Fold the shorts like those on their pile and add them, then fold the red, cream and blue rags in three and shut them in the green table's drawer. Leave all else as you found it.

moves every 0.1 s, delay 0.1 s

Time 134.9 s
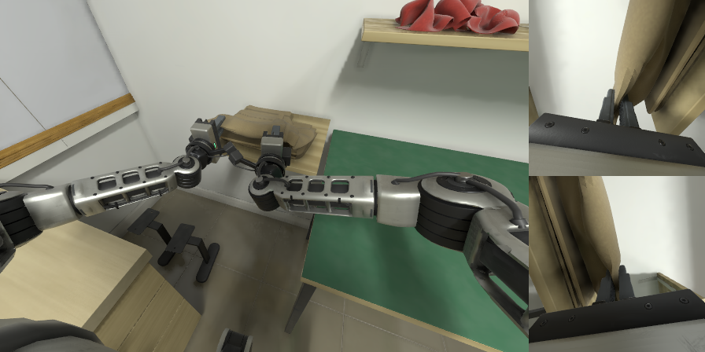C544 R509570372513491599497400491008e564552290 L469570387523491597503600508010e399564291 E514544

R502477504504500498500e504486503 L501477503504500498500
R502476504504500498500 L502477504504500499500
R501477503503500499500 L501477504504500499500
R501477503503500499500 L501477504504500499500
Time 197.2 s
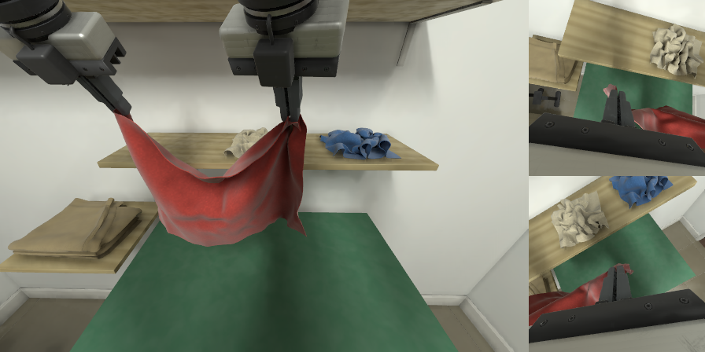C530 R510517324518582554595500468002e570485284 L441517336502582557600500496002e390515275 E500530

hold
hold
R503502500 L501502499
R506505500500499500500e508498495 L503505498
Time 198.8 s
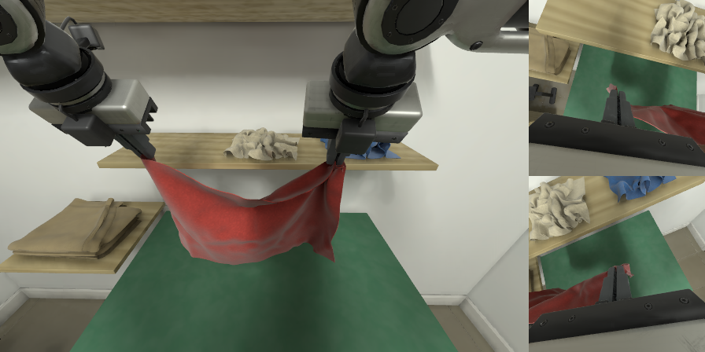C530 R530534323511582556598500481002e595495280 L450534328501582557600500498002e388521276 E500530

R519517499500496500500 L510517492
R518516499500496500500 L510516492500499500500
R517515499500497500500 L509515493
R515513499500497499500 L508514494
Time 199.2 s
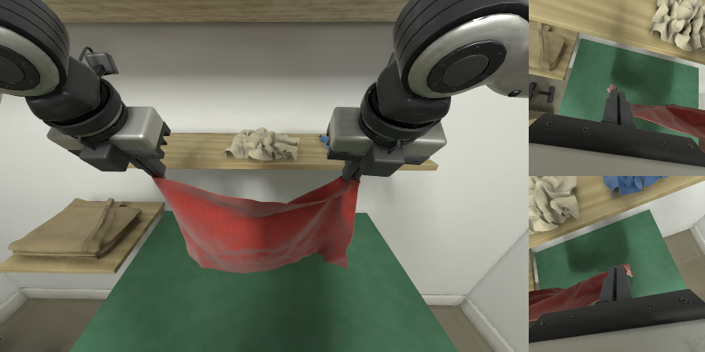C530 R538541323507582557599500487002e604501276 L454541325501582557600500499002e389523277 E500530

R512511499 L506510495
R508508499500498500500 L504507497
R504504500
L500501499
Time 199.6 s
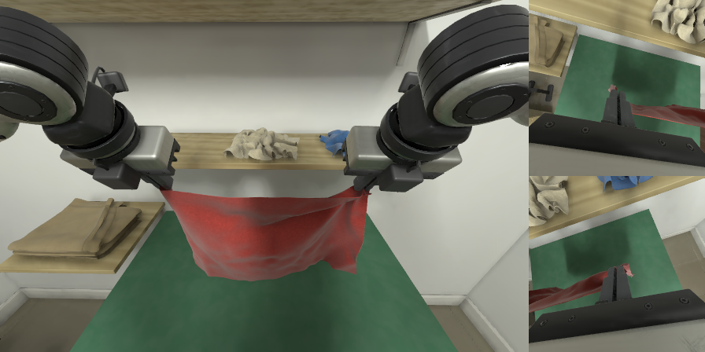C530 R543546322506582557600500490002e610506274 L457546323500582557600500499002e390524278 E500530

R500499500
hold
hold
R500500500
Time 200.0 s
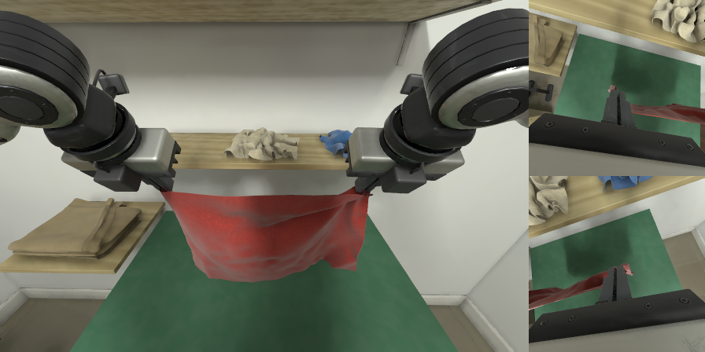C530 R543546322505582557600500491002e610506273 L457546323501582557600500499002e390524278 E500530

hold
hold
hold
hold
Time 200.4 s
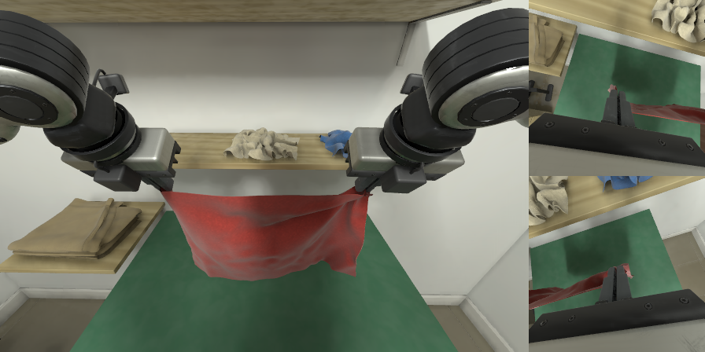C530 R543546322505582557600500491002e610506273 L457546323500582557600500499002e390524278 E500530

hold
hold
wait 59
E500514
E500539
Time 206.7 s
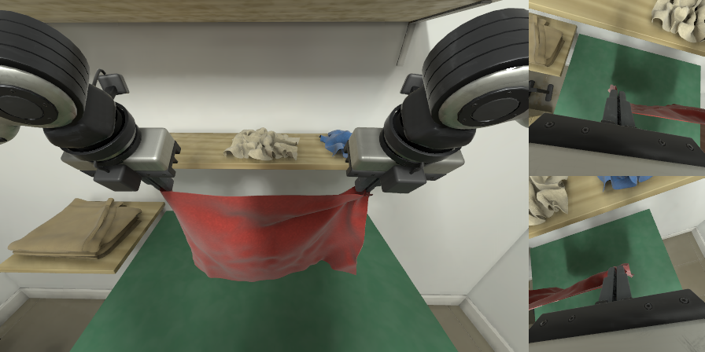C530 R543546322505582557600500491002e610506273 L457546323500582557600500499002e390524278 E500530

E500566
E500577
E500564
hold
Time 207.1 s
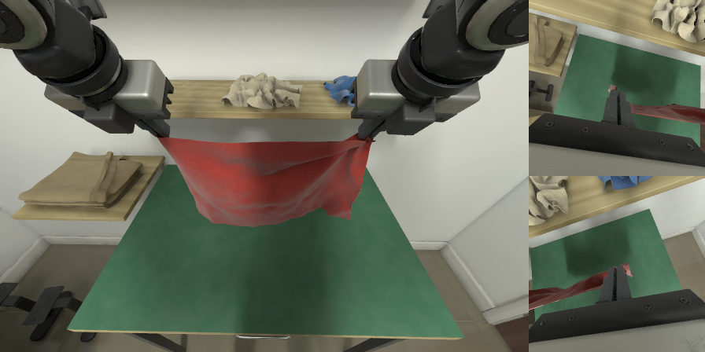C545 R543541325505582557600500491002e610501275 L457541325501582557600500499002e390519281 E500545

hold
hold
hold
hold
hold
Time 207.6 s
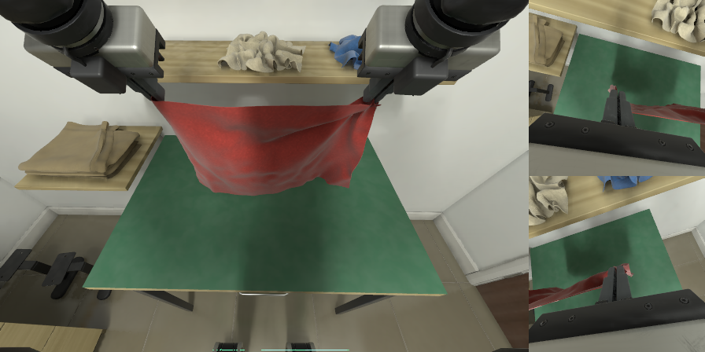C550 R543539326505582557600500491002e610499276 L457539327501582557600500499002e390517282 E500550

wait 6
R503501503 L503501503501500500500
R507503506501500500500 L507503506
R513505510502500500500 L512505510502500500500
R516507513502500500500 L516506513502500500500
R519508515503500500500 L518508516503500500500e514499513
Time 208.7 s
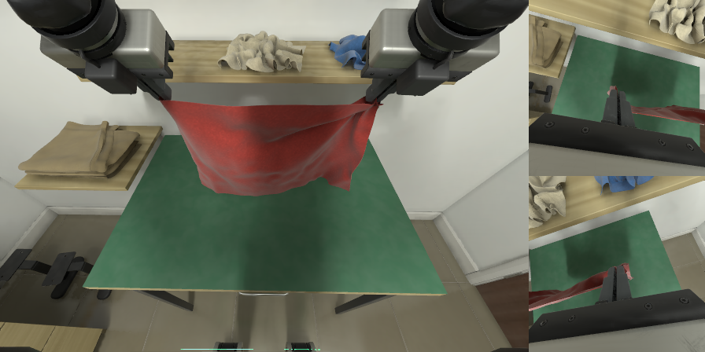C550 R546540328505581558600500491002e612501275 L460540329501581559600500499002e392518285 E500550

R520509517503500499500 L519509517503500500500
R520510517503500499500 L519510517503500500500
R519510517504500500500 L519511517503500500500
R519511516504500500500 L518512517504500500500
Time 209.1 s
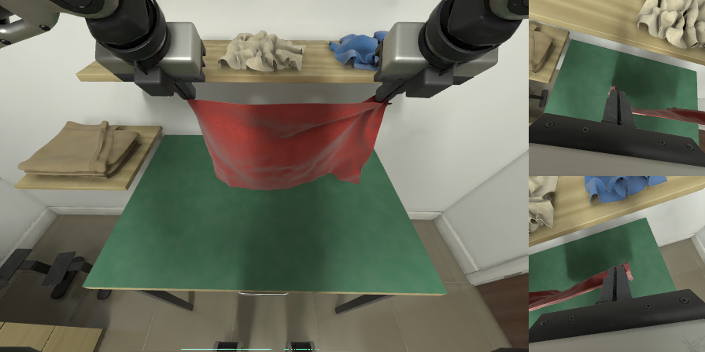C550 R554544335506579561600500491002e617506272 L468544336500579562600500500002e399518291 E500550

R519511517503500500500 L518511516504500500500
R518512517503500499500 L517512516503500500500
R518512517503500499500 L517512517503500500500
R518513517503500500500 L517513517503500500500
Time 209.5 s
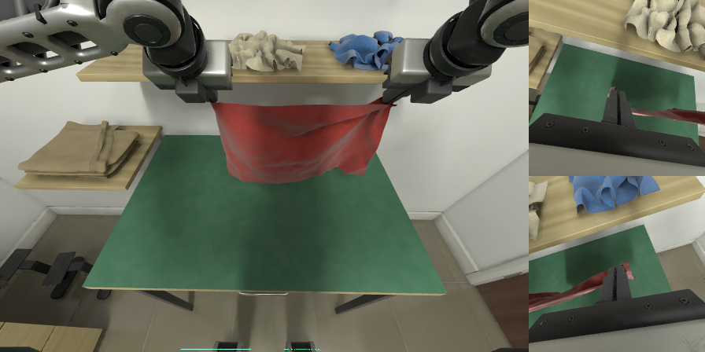C550 R562549342506576565600500491002e620512269 L475549343500576565600500500002e405520296 E500550

R518513517504500500500 L518513517504501500500
R519514519504500499500 L518514519504501500500
R519514520504500499500e502504497 L519514520504500500500
R518515520504500500500e502504497 L518516520504500500500
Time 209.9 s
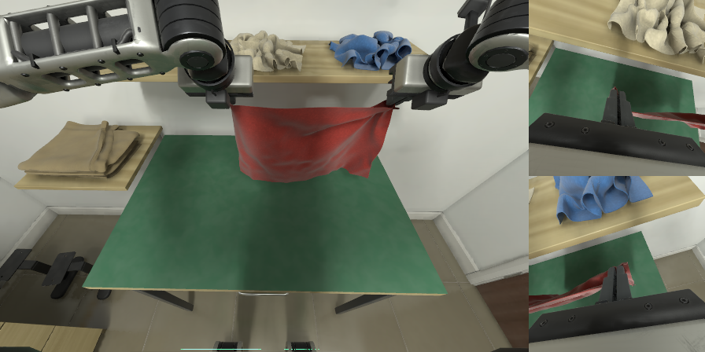C550 R570554350507572569600500491002e622516267 L483554351500572569600500499002e412523300 E500550

R517516519504500500500e502506498 L517516519504500500500
R514518515503500500500e502508499 L514517515504500500500
R510518511503500500500e502509499 L510517511
R505519503 L505520503
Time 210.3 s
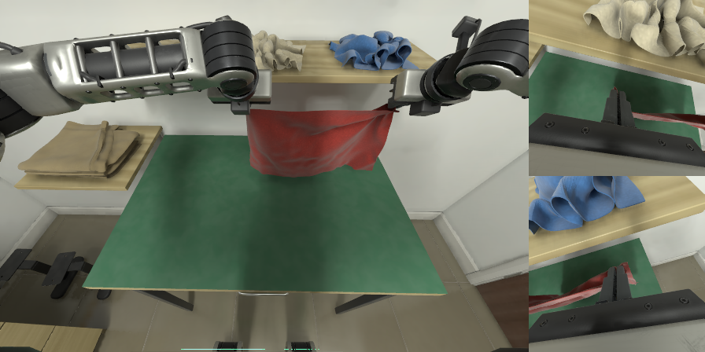C550 R577562358507569572600500491002e623518266 L490561359499568573600501500002e420527304 E500550

R502520496500500500500 L502521496e501509500
R500522489498500500500 L500523489499500500500e498508499
R500524483497500500500 L500524483497500500500e498509499
R500524481497500500500 L499524481496500500500
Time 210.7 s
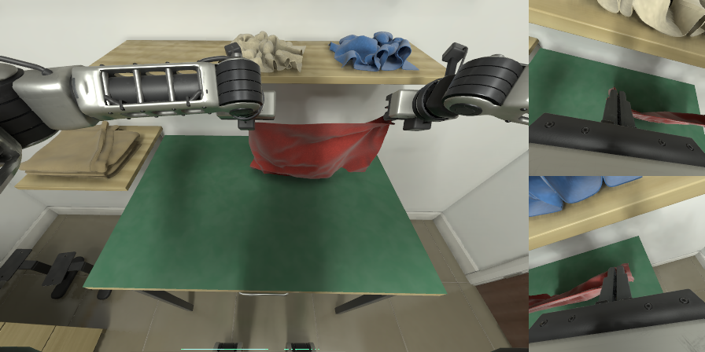C550 R578571357507569572600500491002e624522265 L492571358500568573600501500002e421532304 E500550

R500522481497500500500 L500522481496500500500
R499521481496500500500 L499521481496500500500
R500521481495500501500 L499522481496500500500
R500521481496500501500 L500521480496500500500
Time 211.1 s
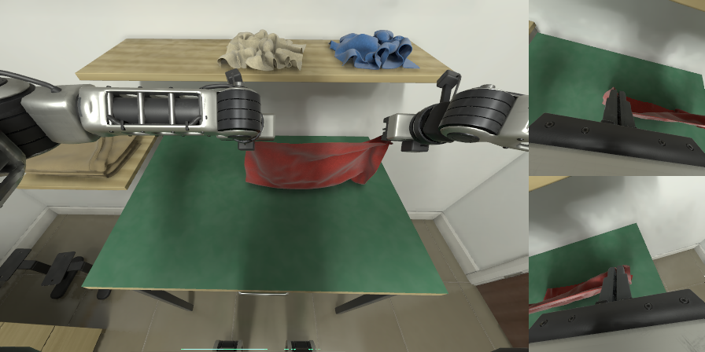C550 R578579349507572569600500490002e625525262 L491579350500572569600500500002e420536303 E500550

R500520480496500500500e503502493 L500520480496500500500
R500520479496500500500 L500519479496500500500
R499519479496500500500 L499520479496500500500
R500520478496500501500 L500520479496500500500
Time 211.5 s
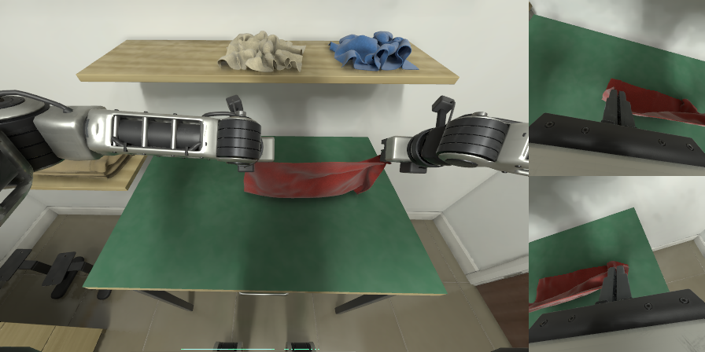C550 R578589340506576565600500490002e627527259 L491589341500576565600500500002e420541302 E500550

R500519478496500501500 L500519479496500500500
R500519478496500500500 L500519478496500500500e501509498
R500519479496500500500 L500519478496500500500e501507499
R500519479495500500500 L500519478495501500500
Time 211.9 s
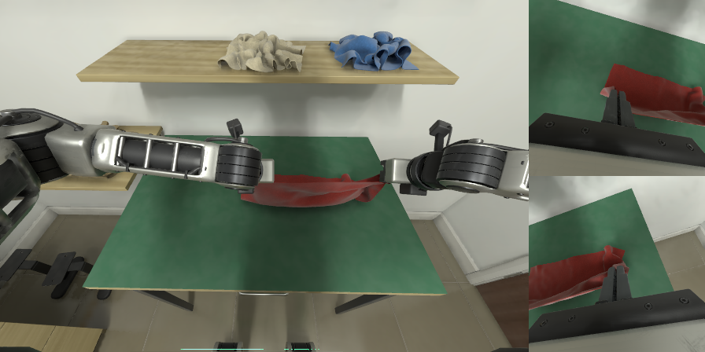C550 R578597331506580560600500490002e628529255 L491597332500580561600500500002e420546301 E500550

R500519478494500501500 L500519478494501501500
R500519478494500501500 L499518478493500501500
R499519478493500501500 L500519478493500500500
R499519477493500500500 L500519478493500500500
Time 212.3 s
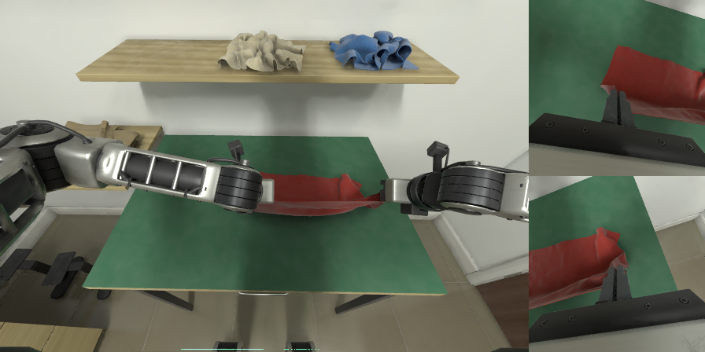C550 R578605322505584554600500490002e629531252 L491605323500584554600501499002e420550300 E500550

R500519477493500500500 L500519477493500500500
R500518477493500501500 L500518477493500500500
R500518477493500501500 L500518477493500500500e501509496
R500518477493500501500 L499518477493500500500e501508496
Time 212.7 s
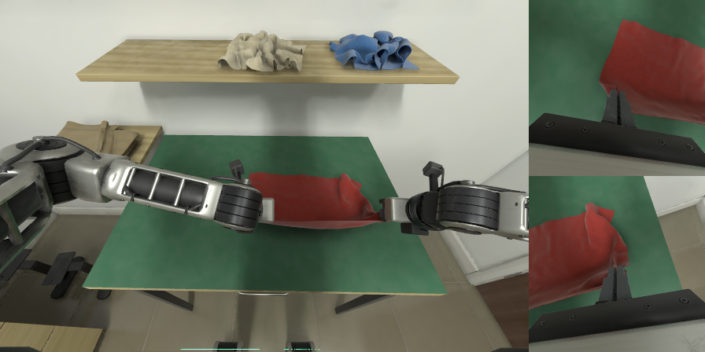C550 R578613312504589545600500490002e629532251 L491613313500589545600500499002e420555299 E500550

R500518477493500501500 L499518477493500500500e501510496
R500517477493500500500 L500518477493500500500e501512495
R499517476493499500500 L500517476493500500500e501511495
R499516476493499501500 L500516476493500500500
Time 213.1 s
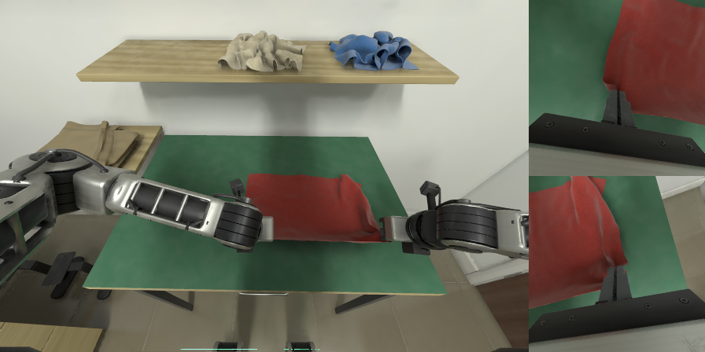C550 R578620302504593536600500490002e629533249 L491621303500593536600500500002e421559297 E500550

R500516476492500501500 L500516476493500500500
R500515477493500501500 L500515477493500500500
R500513479494500500500e501505495 L499513479493500500500
R500510484495500500500e500505497 L499509484495500500500
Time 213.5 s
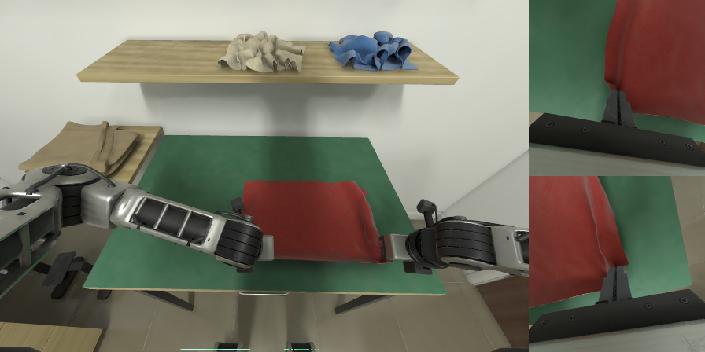C550 R578627292502597526600500491002e629534249 L491628293500597526600500500002e422564294 E500550

R500507489496500500500 L500506489497500500500
R500503495 L500503494
hold
hold
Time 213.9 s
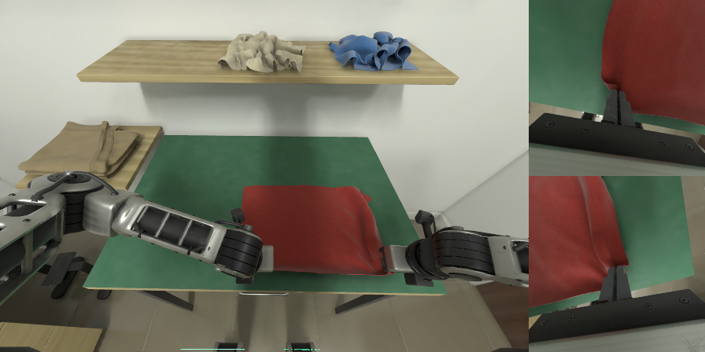C550 R578631287502598520600500491002e629536248 L491631288500598521600500500002e422567293 E500550

hold
R501501500501500501518
R502502500501500501532
R503501500
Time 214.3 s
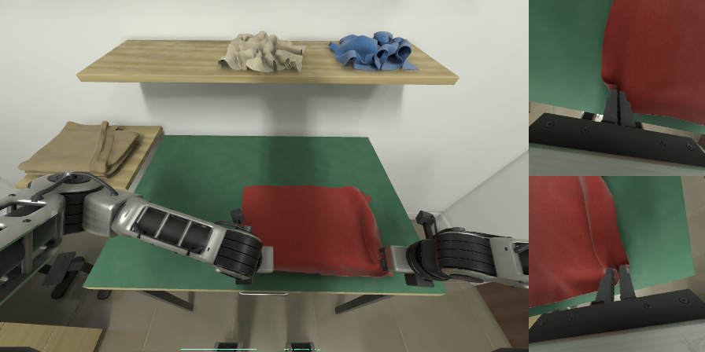C550 R578631287502598521600500491026e629536247 L491631288500598521600500500002e422567293 E500550

R503498501500500500503
R503491501
R502483502501500500506
R502473504502499499500
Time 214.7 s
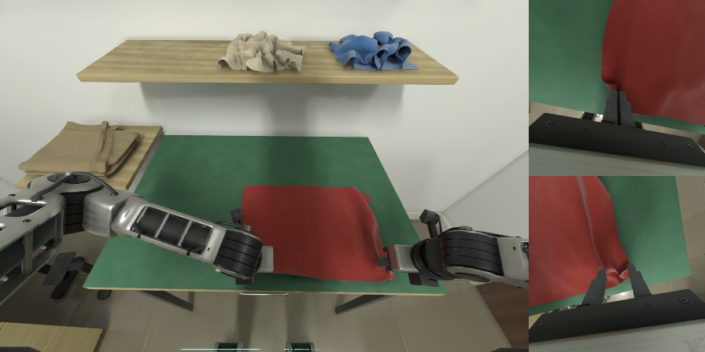C550 R579628287501598521600501491044e630535245 L491631288500598521600500500002e422567293 E500550

R501468507503498499500
R498475512
R494486516502499500500
R487493523502498500500
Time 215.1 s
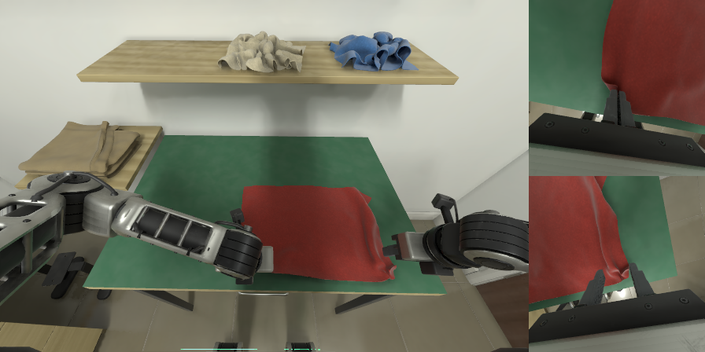C550 R579617291502597525600500492044e631532239 L491630288500598521600500500002e422567293 E500550

R480495528
R474496533501499500500
R468497536502499500500e485504553
R464497539502498500500
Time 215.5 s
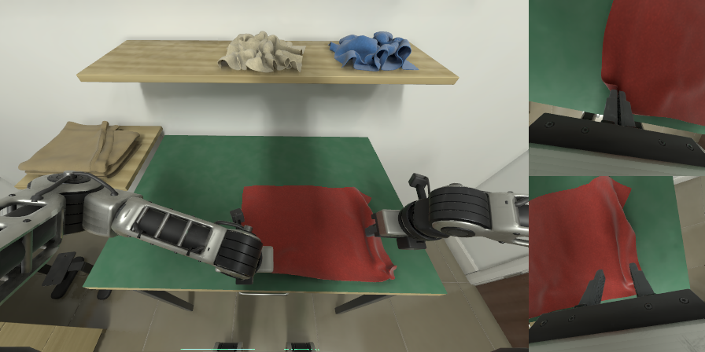C550 R570615303501596527600500495044e628534253 L491630288500598521600500500002e422567293 E500550

R461496540502498500500
R458497539
R457498537502499500500
R458499534502498500500
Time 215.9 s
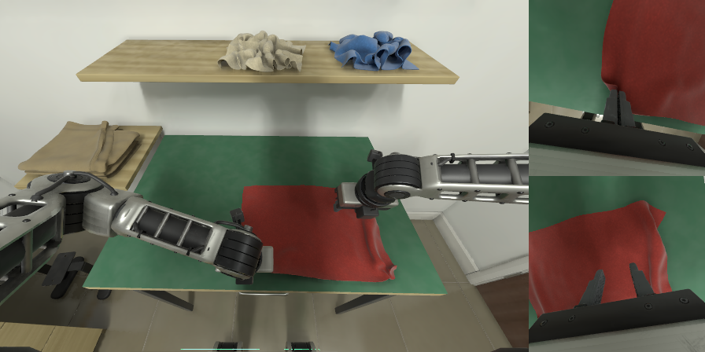C550 R553614320501596529600500497044e617536276 L491630288500598521600500500002e422567293 E500550

R459499530502498500500e464503536
R461499524e465501531
R462500521501499500500
R462502519
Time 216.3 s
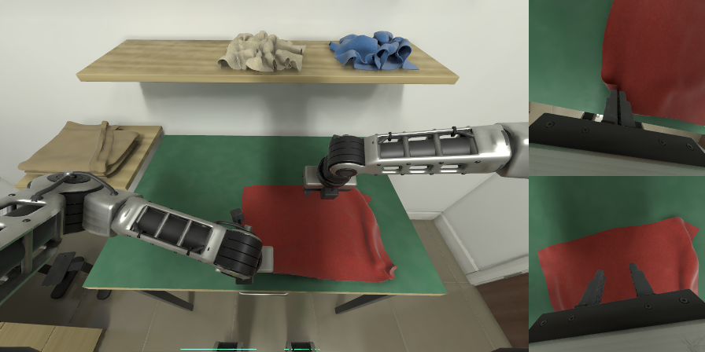C550 R536614332500595531600500499044e602538292 L491630288500598521600500500002e422567293 E500550

R462504518502500500500
R461506517
R460508516
R458509515e460508513
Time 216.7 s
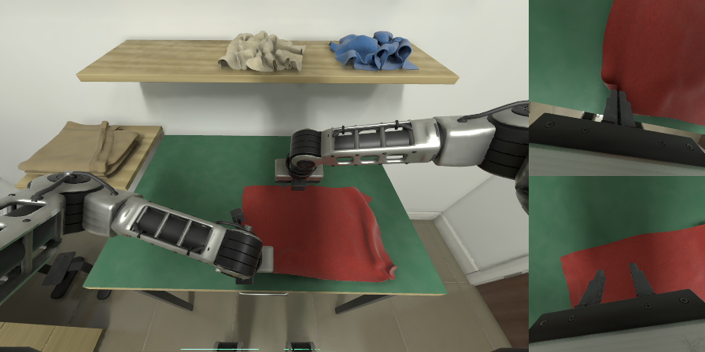C550 R519616340501595532600500499044e587541301 L491630288500598521600500500002e422567293 E500550

R458511514501499501500e458508511
R457512513e456509508
R457513511502500500500
R458513509
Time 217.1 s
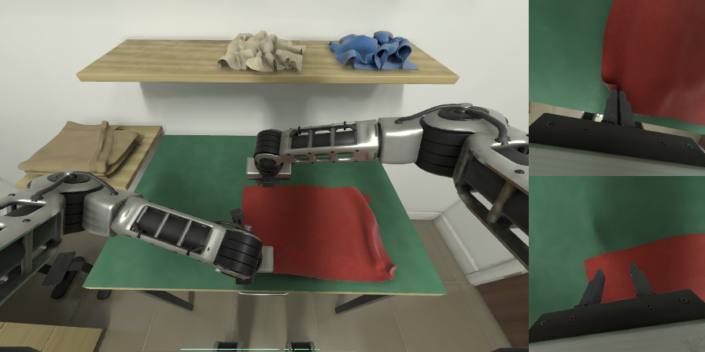C550 R501621345500594533600500499044e568545305 L491630288500598521600500500002e422567293 E500550

R462512507
R471509505
R480506503
R490504501
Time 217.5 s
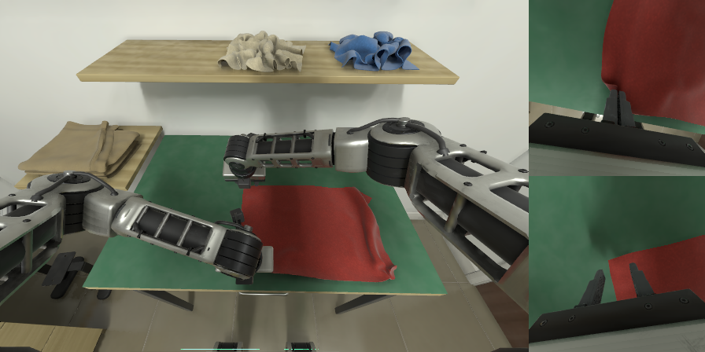C550 R487625348501594534600500499044e551550305 L491630288500598521600500500002e422567293 E500550

hold
hold
hold
R501501501
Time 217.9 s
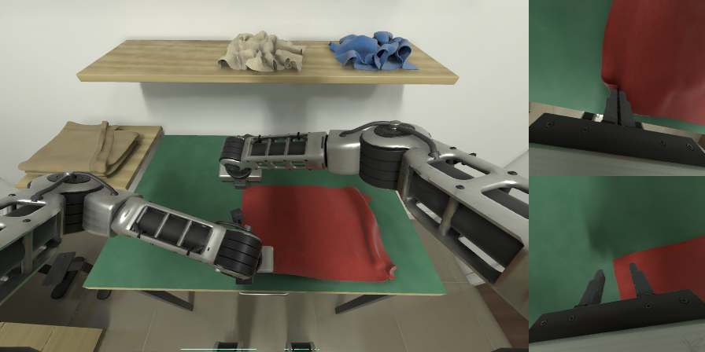C550 R485626348500594534600500499044e548551304 L491630288500598521600500500002e422567293 E500550

R500503501
R500505501
R500506500
R500506500
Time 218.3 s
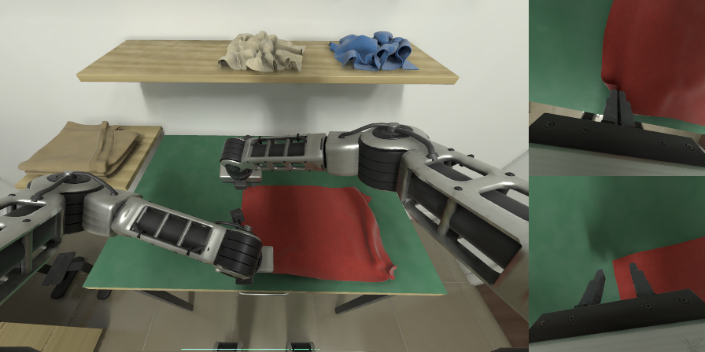C550 R485627349500594534600500499044e548552304 L491630288500598521600500500002e422567293 E500550

R500506501500500499500
R500506501
R500506501
R500506501
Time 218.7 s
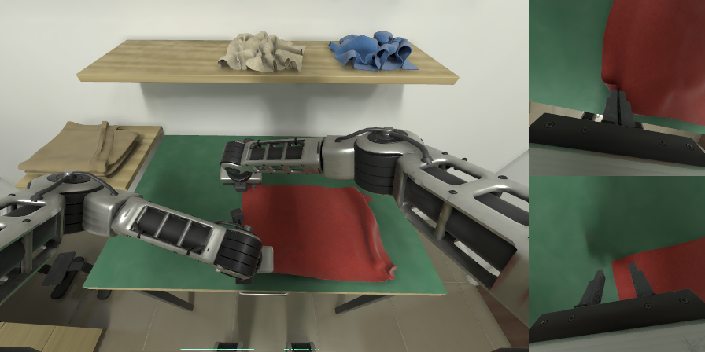C550 R485630349501594534600499499044e547553303 L491630288500598521600500500002e422567293 E500550

R500505501
R500506501
R500506501
R500506501500500499500
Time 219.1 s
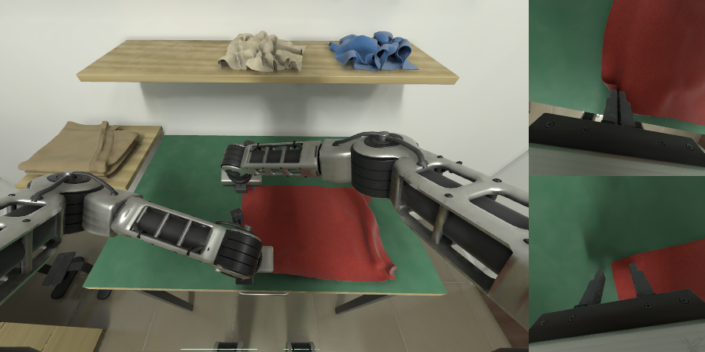C550 R485633349501594534600499499044e546555303 L491630288500598521600500500002e422567293 E500550

R500505501
R500505500
R500506501e497500499
R500506501
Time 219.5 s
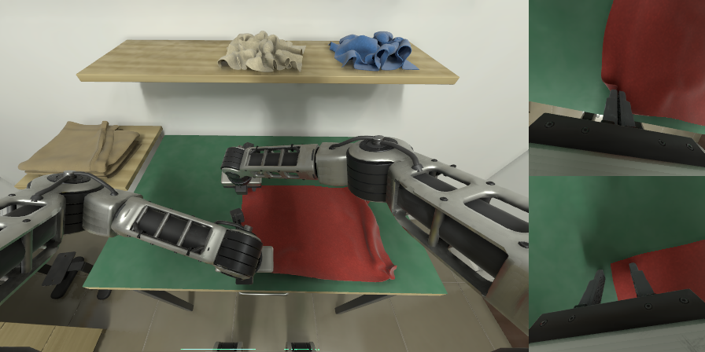C550 R485635350502594534600498499044e545556302 L491630288500598521600500500002e422567293 E500550

R500504501
R500500500 L500500500
hold
hold
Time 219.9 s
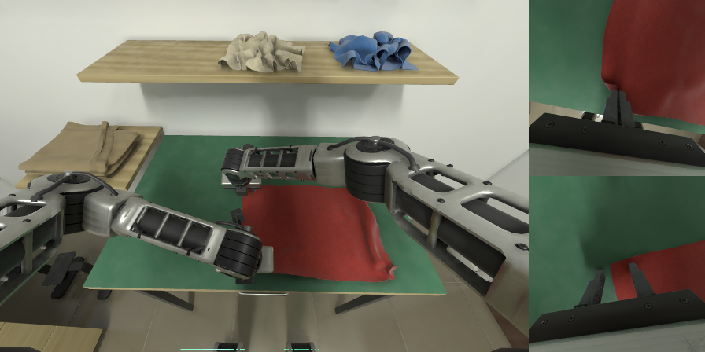C550 R485636350502594534600498499044e544556302 L491630288500598521600500500002e422567293 E500550

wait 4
R500501500
R500502500
hold
R500502500500500500494
hold
R500502500500499500491
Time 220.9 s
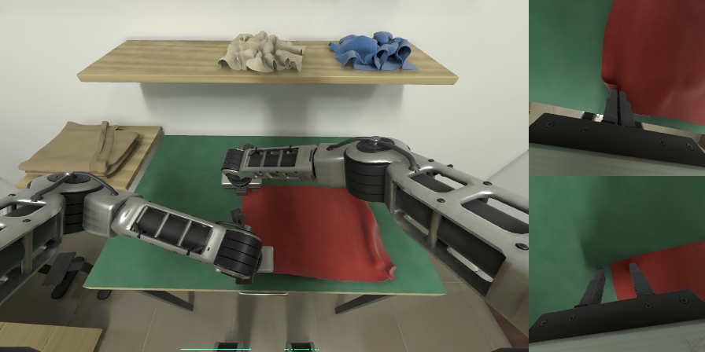C550 R485636350503594534600498499039e544556302 L491630288500598521600500500002e422567293 E500550

R501502500
R501502500500500501490
R502502500500500501490
R501503499500500501493
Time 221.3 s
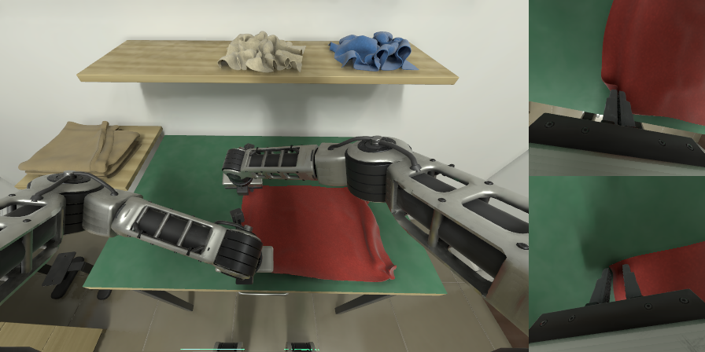C550 R486636350503594534600497499021e544556302 L491630288500598521600500500002e422567293 E500550

R501502499500500500500
R501502499500500500494
R502502499
R501503500500500501495
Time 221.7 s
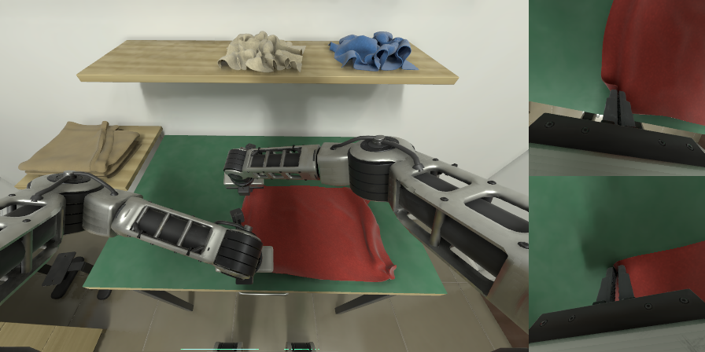C550 R487636350503594535600497499007e545556302 L491630288500598521600500500002e421567293 E500550

R502503499
R502502499
hold
R502503500
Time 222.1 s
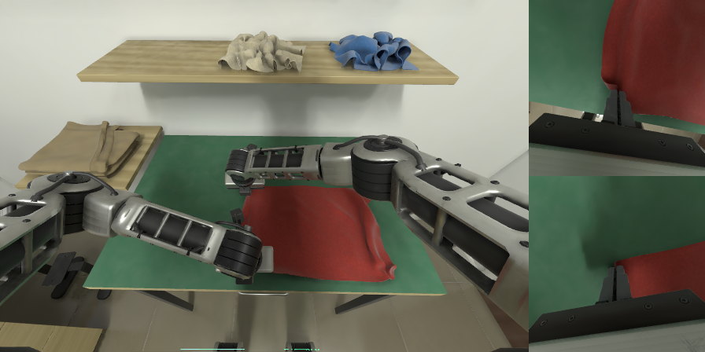C550 R488636350502594535600498499002e547556302 L491630288500598521600500500002e422567293 E500550

hold
R502503500499500499500
hold
hold
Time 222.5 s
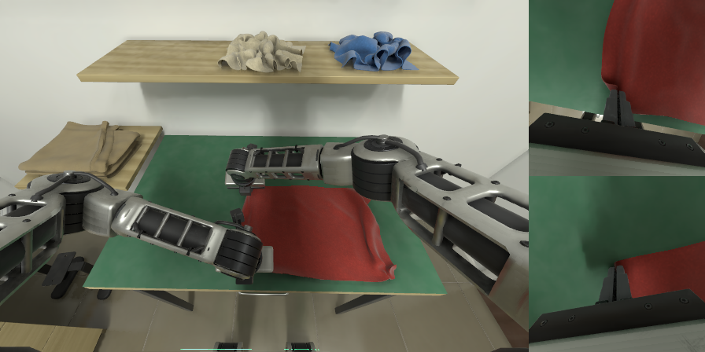C550 R488636350502594535600498499002e547556302 L491630288500598521600500500002e422567293 E500550

R505498501500502500500 L498497501500502500500
R509492502499503500500 L495493502500504500500
R512481505498506500500 L492488503499507500500
R515474506498508501500 L489483505499510500500
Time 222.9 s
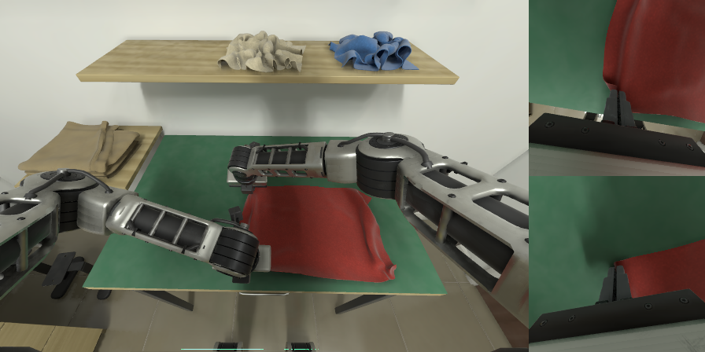C550 R490633350503594534600498496002e548555303 L490628288501598521600500496002e420566293 E500550

R518470506498510501500 L487480507499512500500
R521470505497511501500 L487478508499513500500
R521471503497512501500e519482505 L487478509500514501500
R521473500498513501500 L486478511500515501500
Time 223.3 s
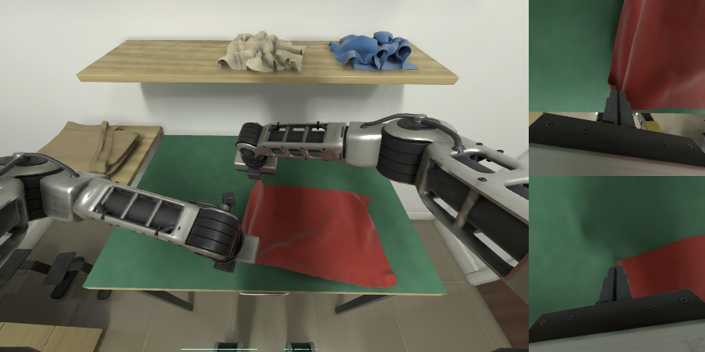C550 R498621353506595530598500481002e556549305 L484620291505598519598500478002e412558294 E500550

R521474499498514502500 L486478513500516501500
R522476498498514502500 L486478514500517501500e481471497
R523478497498514502500 L486478515501518501500
R522479496498515502500 L486478516501518501500
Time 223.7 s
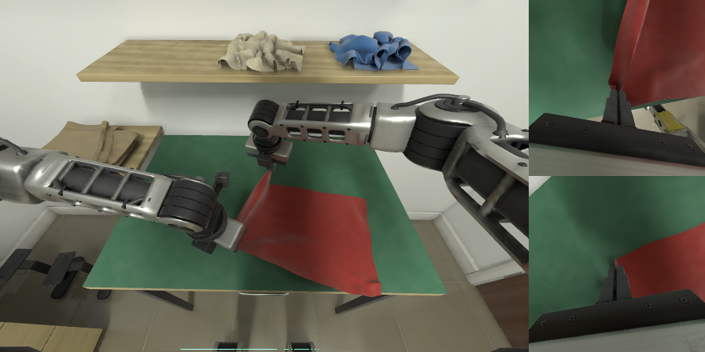C550 R507610352509596526593502462002e564543306 L478610297508598518589501455002e404547293 E500550

R521478495498515501500 L486477516501518501500
R521478495498515501500 L487476517500518501500
R520477495498515502500 L490475518500518501500
R519476495498515502500 L491475518501517502500
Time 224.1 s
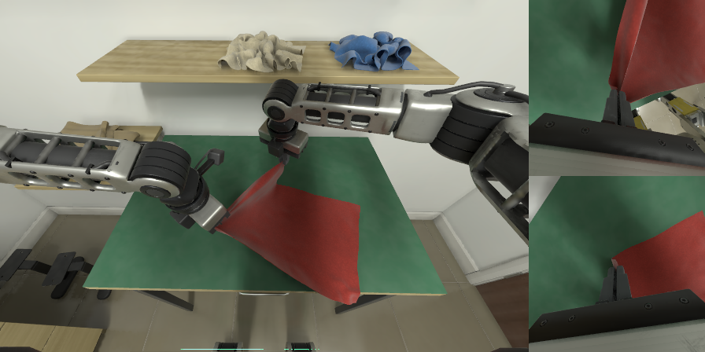C550 R516601350511597521582503443002e573539306 L473600304512598517574502433002e396537289 E500550

R516473495501514503500e517485497 L493473519504516503500
R515471494504513504500 L493472520506516503500
R515469492505512504500 L494470522507516503500
R514468490505512504500 L494468524507515504500
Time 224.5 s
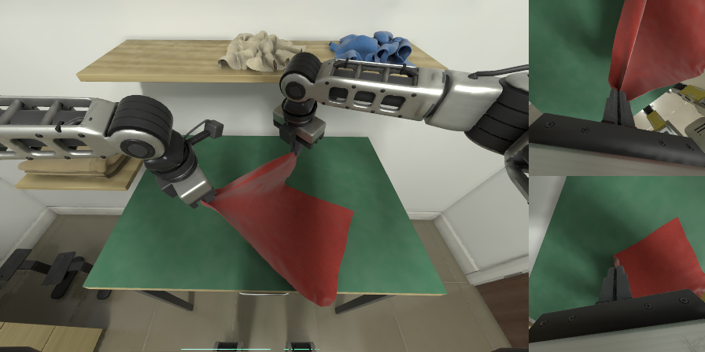C550 R523589347510597521568509428002e581534304 L470588312513597520556509418002e393529287 E500550

R513467489506512505500 L495467525507515504500
R513467488506512505500 L496466524508515504500e499482498
R511465488506512505500 L497465522508515504500e500481498
R510464488506512504500 L497464520508515504500
